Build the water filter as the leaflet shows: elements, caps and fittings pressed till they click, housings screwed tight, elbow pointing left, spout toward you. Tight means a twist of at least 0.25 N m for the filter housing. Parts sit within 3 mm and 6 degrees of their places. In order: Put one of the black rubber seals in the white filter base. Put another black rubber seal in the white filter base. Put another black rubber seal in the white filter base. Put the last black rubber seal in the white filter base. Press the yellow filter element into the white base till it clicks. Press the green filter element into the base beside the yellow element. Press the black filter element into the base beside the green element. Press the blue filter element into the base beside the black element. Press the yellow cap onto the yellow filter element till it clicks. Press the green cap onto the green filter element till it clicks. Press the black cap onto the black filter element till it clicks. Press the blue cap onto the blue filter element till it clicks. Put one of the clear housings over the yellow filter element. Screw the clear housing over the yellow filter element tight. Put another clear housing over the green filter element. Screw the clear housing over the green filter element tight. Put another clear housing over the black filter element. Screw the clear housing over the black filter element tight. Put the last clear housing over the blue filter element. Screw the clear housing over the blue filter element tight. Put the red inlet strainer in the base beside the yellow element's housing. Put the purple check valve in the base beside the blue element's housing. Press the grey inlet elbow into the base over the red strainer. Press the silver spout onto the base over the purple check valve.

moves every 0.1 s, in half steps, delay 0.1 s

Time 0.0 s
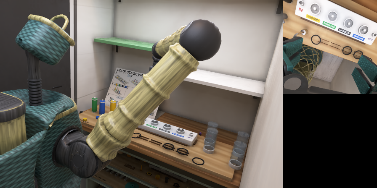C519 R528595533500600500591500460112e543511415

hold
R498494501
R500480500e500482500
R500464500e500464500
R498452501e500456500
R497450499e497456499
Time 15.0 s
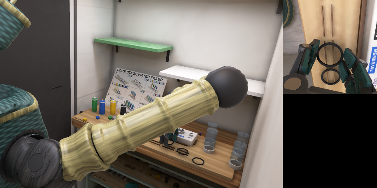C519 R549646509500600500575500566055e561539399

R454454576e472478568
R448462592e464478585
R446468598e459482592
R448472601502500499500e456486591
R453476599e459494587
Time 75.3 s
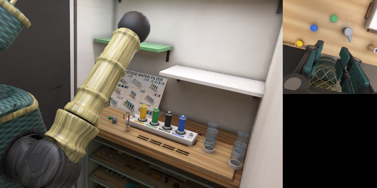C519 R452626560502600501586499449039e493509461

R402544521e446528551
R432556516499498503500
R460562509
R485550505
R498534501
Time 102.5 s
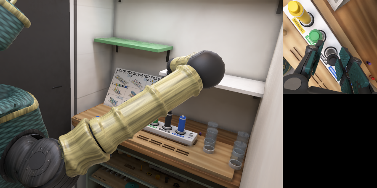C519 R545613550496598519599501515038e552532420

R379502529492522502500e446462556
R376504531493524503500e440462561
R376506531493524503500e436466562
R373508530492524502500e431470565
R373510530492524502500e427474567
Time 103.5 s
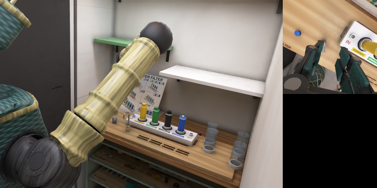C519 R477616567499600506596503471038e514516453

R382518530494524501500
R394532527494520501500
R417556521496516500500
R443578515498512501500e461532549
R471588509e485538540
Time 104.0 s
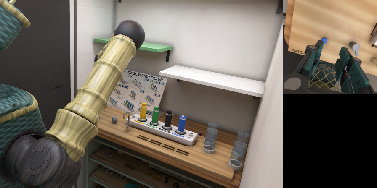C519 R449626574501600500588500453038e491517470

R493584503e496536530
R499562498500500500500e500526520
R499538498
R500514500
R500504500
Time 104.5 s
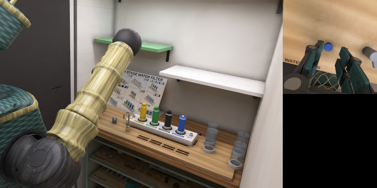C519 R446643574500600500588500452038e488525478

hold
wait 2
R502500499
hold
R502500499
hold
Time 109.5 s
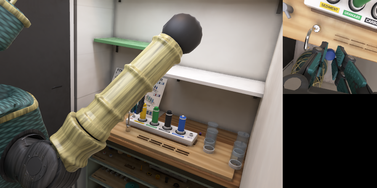C519 R508617527500600501588501452020e532509419

R627502494e542534472
R628500511e538536491
R626500526
R623500534500500500500
R616502537
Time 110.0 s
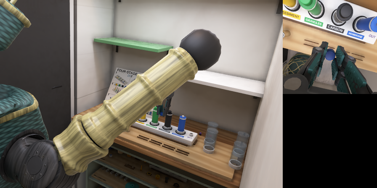C519 R543616527500600500588500452021e544518413

R604500536501500497500e516536530
R587500531e513532527
R560500521e507522521
R536500512
R516500506
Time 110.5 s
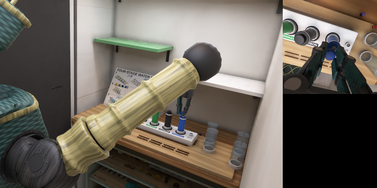C519 R568617535499600500588501452021e548527420

R503500503
hold
hold
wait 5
R496504500
R494512501
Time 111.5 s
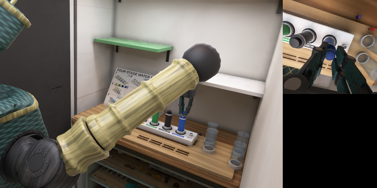C519 R571617536500600500588500452021e548528421

R496518500
R497522499
R497522499
R498518501
hold
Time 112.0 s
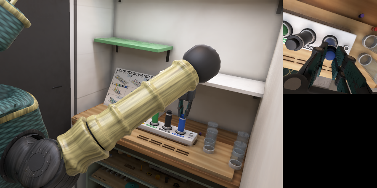C519 R570621536500600500588500452021e548529421

R498514501
hold
hold
R498506501
R498502501500500500515
R498500501500500500511
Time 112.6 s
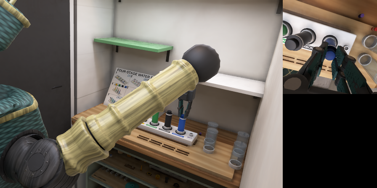C519 R570621536500600500588500452020e548528422

hold
hold
R498496501
R498484501
R499472498500500500538e502496490
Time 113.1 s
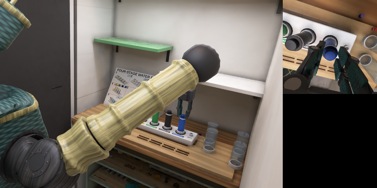C519 R570622536500600500588500452032e548528422

R500462487500498500500
R503466468
R509482439500494500500
R519498412500492500500
R543512401501490502500e535516404
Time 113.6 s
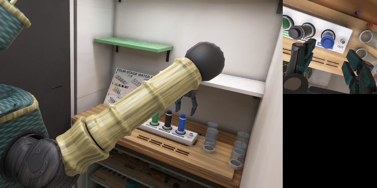C519 R571614529501600500589500454070e549525413

R567520406499488503500e540530409
R587526425498488501500e536538435
R594524450497488499500e530538464
R591518478497490499500
R581512498499492498500
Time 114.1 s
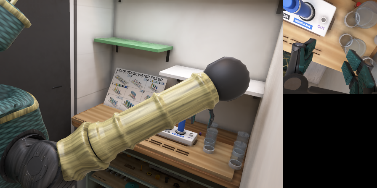C519 R590619507500600501593501464070e559533393

R557508509
R533504509499498498500
R513500505
hold
hold
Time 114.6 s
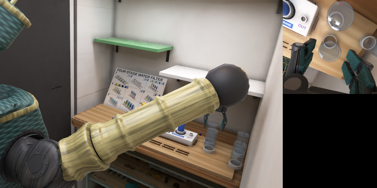C519 R604622507500600500595500468070e561537397

hold
hold
R498514501
R497530499
R499546498e511520499
R499550498
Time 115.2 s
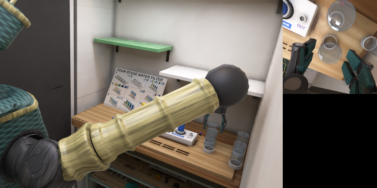C519 R603625507500600500595500468070e561538397

R499542498
R497524499
R497508499
R497500499500500500477
hold
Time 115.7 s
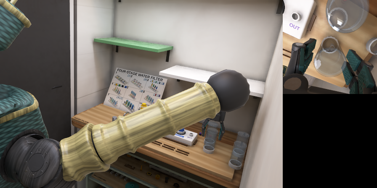C519 R603634507500600500595500468070e563541398

hold
hold
R498498501
R498486501
R496470500500498500490
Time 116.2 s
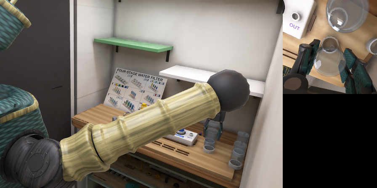C519 R603634507500600500595500468054e563541398

R485452500500496500500
R467442504500492500500e491480486
R435444508500486500500e488476484
R407448512500480500500e483468486
R391452522500476500500e479464498
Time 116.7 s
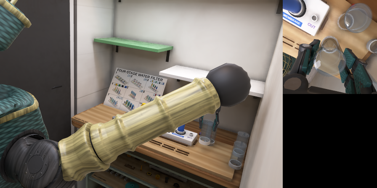C519 R593621508500600500597500476054e561536395

R386456530498474501500e479466512
R389460540498472501500e477468526
R395460549499472503500e473472537
R397458558501474502500e472472548
R398458565500474500500e469474556
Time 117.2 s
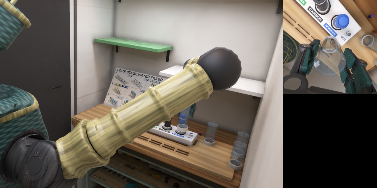C519 R564609518500600500600500501054e554527399

R400460566500472500500e466474560
R405460566500474500500e464478561
R408458569501474502500e462480566
R411460574501474502500e460484571
R415460583500474500500e456488577
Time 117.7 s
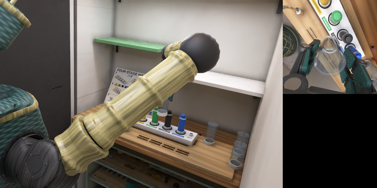C519 R538598537500600500597500526054e544520416

R422462589500474500500e453496583
R432466591502474499500e453502583
R443474586502476499500
R457488568502482499500
R469504552503486501500
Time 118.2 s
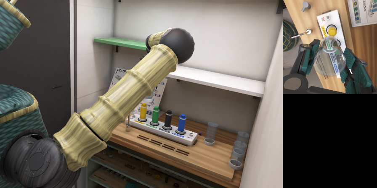C519 R519590560500600499588500548054e531519438

R484516527
R495518509500498500500
R498512501
hold
hold
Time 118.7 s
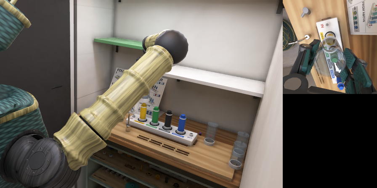C519 R516593565500600500586500552054e527521446

hold
hold
hold
R500510500
R500520500
R500526500
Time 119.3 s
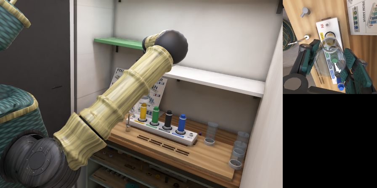C519 R516595565500600500586500552054e528521446

R500530500e512512501
R498546501e515520504
R498566501
R500576500
R500572500
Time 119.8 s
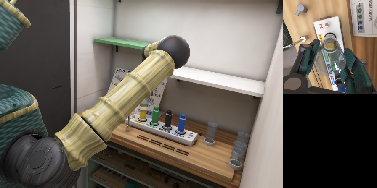C519 R516608566500600500586500552054e530526447

R499560498
R499548498e511520506
R500532500
R500518500502506499500
R498508501502544499500
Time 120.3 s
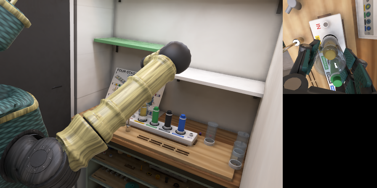C519 R516622565500600500586500551054e532531450

R498500501500586500500e474474505
R497498499500604500500
R499498498502606499500
R500498500502606499500e457464507
R500498500500608500500
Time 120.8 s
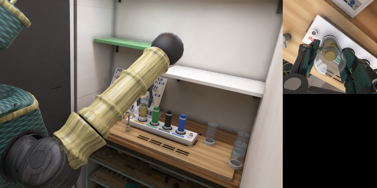C519 R516622566500600500596500472054e525524451

R500498500500608500500e450466510
R502498499502606499500
R503496501502606499500e449468513
R503496501502608499500
R504496500502606499500
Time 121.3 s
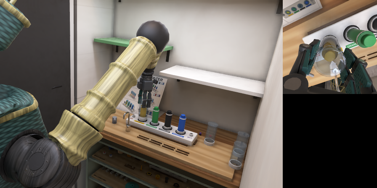C519 R516623566500600500527500404054e512515455

R504496500502606499500e439476515
R506496499501606497500
R506494499501606497500e434478519
R506494499501606497500
R508494498501606497500
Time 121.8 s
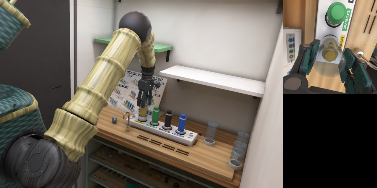C519 R515623566499600500433499426054e496509459

R508494498499606498500e428492525
R508492498499598498500e436496523
R508492498499562498500e458498513
R507492497499522498515
R507492497499504498509
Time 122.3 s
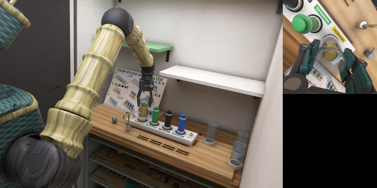C519 R515624566499600500400499494054e480507465

hold
hold
R500502500499490498500
R502502499499450498500
R499502498497406499500
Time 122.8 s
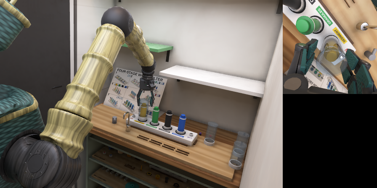C519 R516623566500600500401500488063e479507464

R497502499498384501500e579508475
R497502499500382500500
R498500501500382500500e579518475
R496500502499382498500
R498500501499384498500e572526480
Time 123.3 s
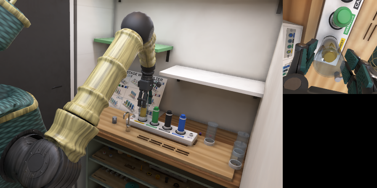C519 R516623566500600500464500407063e498509458

R497500499498384501500
R499500498498382501500
R498502501500384500500e563534484
R496502500500384500500
R498500501500384500500e556540487
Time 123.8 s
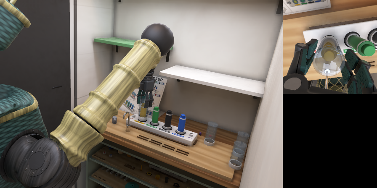C519 R516623566500600500568500426063e516517453

R500500500499386498500
R498500501499388498500e545538493
R496500500500390500500
R497502499498390501500
R500502500498390501500e535538495
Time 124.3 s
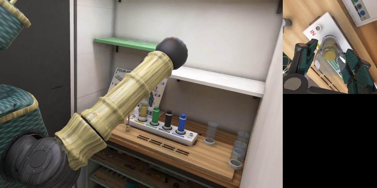C519 R516623566500600500597500524063e529527450

R498500501500392500500
R497500499500392500500e531536497
R498498501500394500500
R498502501499394498500e525534497
R498500501499394498500
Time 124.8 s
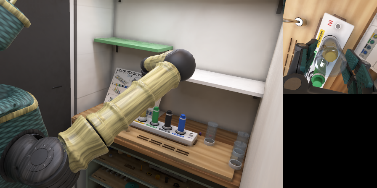C519 R516622566500600500530500596063e538537450

R497500499500394500500
R498498501500392500500e521532497
R500502500500400500500
R500502500500440500500
R497500499500480500500
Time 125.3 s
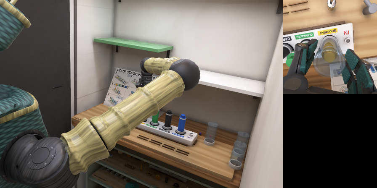C519 R516623566500600500440500580063e543545449

hold
hold
R500500500500500500483
hold
hold
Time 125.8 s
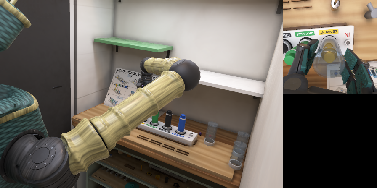C519 R516623565500600500436500577054e543546449

hold
R498498501500508500500
R498500501500546500500e494490501
R500500500500584500490
R500500500500602500500e485474500
